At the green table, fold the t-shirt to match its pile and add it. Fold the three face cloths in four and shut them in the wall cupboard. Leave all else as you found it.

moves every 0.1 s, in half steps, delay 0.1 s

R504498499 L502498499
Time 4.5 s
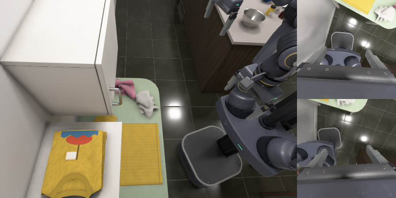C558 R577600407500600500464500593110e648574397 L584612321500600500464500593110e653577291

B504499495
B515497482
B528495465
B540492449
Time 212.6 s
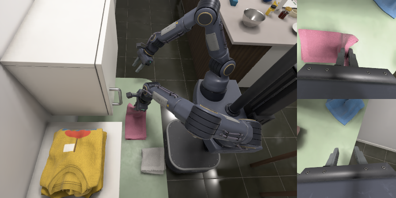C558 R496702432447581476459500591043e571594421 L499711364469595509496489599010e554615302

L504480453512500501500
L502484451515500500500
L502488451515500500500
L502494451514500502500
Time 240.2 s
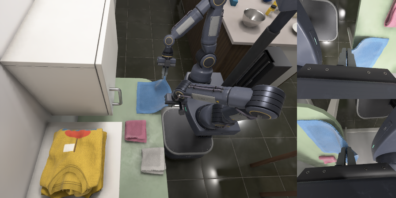C558 R543708420497583444600507504005e597605474 L550708369493598517400493496002e602604318

R494498500501500498500 L490496499501500498500
R487500501500500494500 L482494499501500496500
R481500503501500490500 L471492499500500494500
R474500504501500488500 L463492499500500492500
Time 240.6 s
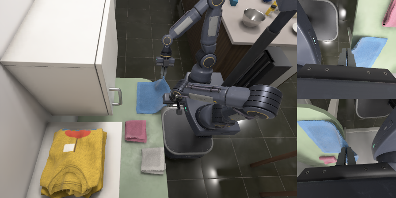C558 R540708420500583444600502504005e593605474 L545707369496598517400496497002e598605319

R470500503502500486500 L459492500500500492500e455512499
R470500503500500485500 L459494500500500492500
R471500501500500485500 L461496500500500492500
R469502500502500486500 L461498500501498490500
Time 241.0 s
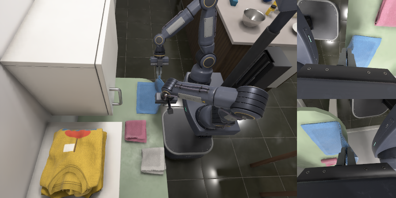C558 R533708421510582444600491504005e583608473 L536706369503598517400503497002e588607319

R469502500502500486500 L461500498501498490500
R469504500500500485500e451520500 L461502498500500492500
R469508500500500485500 L461506500500500492500
R469510500502502486500 L461512500500500492500
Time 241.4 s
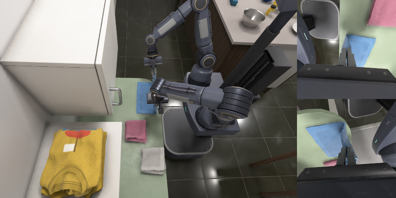C558 R526709421519581445598480504005e572612472 L527706369510598517401510496002e578611320

R469510500502502486500 L461514500500500492500
R469512500500500485500 L463514501500500492500
R471516501500500485500 L465518499500500492500
R471518499501500488500 L467520500502500492500
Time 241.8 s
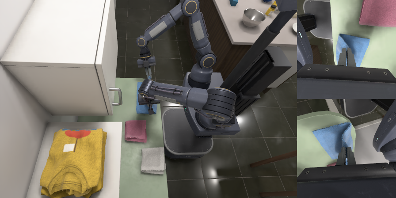C558 R519712421528579445595469503005e562617470 L518710369516597518402517497002e568616322

R473520499501500488500 L469524500502500492500
R475522500501500488500 L469528500500500494500
R475524502501500490500 L469528498500500494500
R475524502501500490500 L471528499500500494500
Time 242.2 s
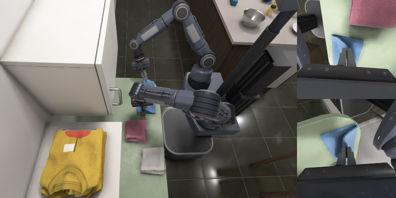C558 R512717421535576446592460503005e552624467 L511716369522596518403523497002e558622324

R477526500500500492500 L475532500
R482530499500500492500 L477534500501500498500
R484532500500500494500 L479536501
R485530500499500496500 L482534499501500498500e471534501
